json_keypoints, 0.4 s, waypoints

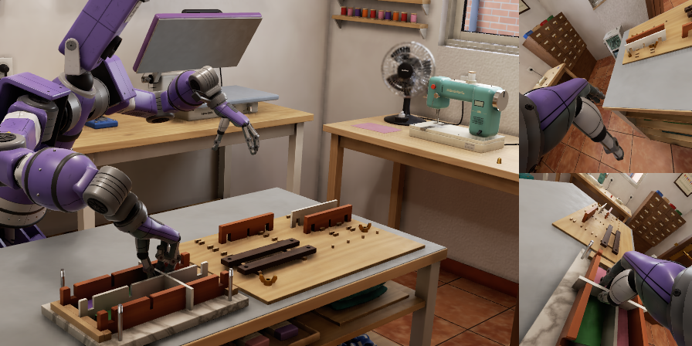R 500 -505 59, 3 3 -100, 66 75 4, 4, tips 14 36 125, 24 53 126, 6 56 126, -10 43 56. L 455 302 121, 0 0 -100, -100 0 0, 96, tips 15 12 123, 21 -106 124, 4 -106 125, -13 -107 122. Base. Camera 953 -1802 654, -19 94 -27, 98 21 4
{"right": {"points": [496.5, -508.7, 178.6, 491.8, -514.4, 58.3, 507.6, -496.3, 59.2], "thumb": [14.3, 35.7, 125.1], "index": [24.5, 53.5, 126.2], "middle": [6.1, 56.0, 125.6], "ring": [-10.1, 42.7, 55.8]}, "left": {"points": [455.3, 301.8, 241.3, 397.0, 301.8, 121.4, 513.0, 301.9, 121.2], "thumb": [15.0, 12.0, 123.1], "index": [21.1, -105.6, 124.2], "middle": [4.0, -106.2, 125.3], "ring": [-12.6, -106.9, 121.5]}, "base": [0.0, 0.0, 0.000]}

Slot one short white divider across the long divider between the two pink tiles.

{"right": {"points": [496.4, -508.9, 177.8, 486.4, -520.6, 57.1, 512.7, -490.4, 58.6], "thumb": [15.3, 27.3, 124.5], "index": [24.0, 66.5, 126.7], "middle": [6.1, 64.9, 125.1], "ring": [-10.1, 41.7, 59.3]}, "left": {"points": [455.6, 301.6, 241.2, 397.3, 301.6, 121.4, 513.3, 301.7, 121.1]}}
